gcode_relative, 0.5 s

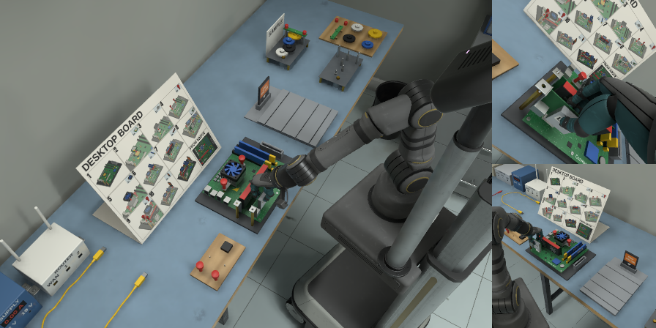R 313 304 88, 0 0 -100, 97 26 0, 8, tips 13 27 104, 20 47 105, 6 48 105. Base. Camera -177 807 1157, 45 -41 -79, -67 -74 0

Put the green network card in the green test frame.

G91 G1 X0.5 Y-0.8 Z-8.2 A0.8 B0.1 C0.1 S0.0
